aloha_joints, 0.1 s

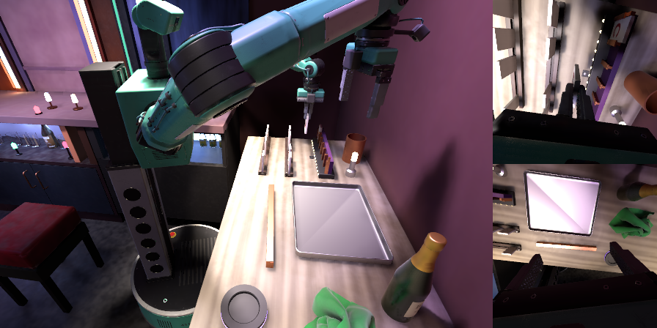R joints 149 52 -128 85 -59 105 -155, 550 -423 429, 0 0 -100, 0 -100 0, 110. L joints 118 17 -121 80 -59 75 -56, 659 82 198, -1 0 -100, 95 -30 -1, 7. Torso joints 611. Base. Camera 207 -924 614, 14 84 -53, 99 -17 -1
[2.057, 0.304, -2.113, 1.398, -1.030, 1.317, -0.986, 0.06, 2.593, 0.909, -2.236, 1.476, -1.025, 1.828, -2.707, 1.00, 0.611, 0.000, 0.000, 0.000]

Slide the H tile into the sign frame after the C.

[1.996, 0.247, -2.105, 1.168, -1.024, 1.379, -1.125, 0.04, 2.593, 0.909, -2.236, 1.476, -1.024, 1.828, -2.708, 1.00, 0.611, 0.000, 0.000, 0.000]
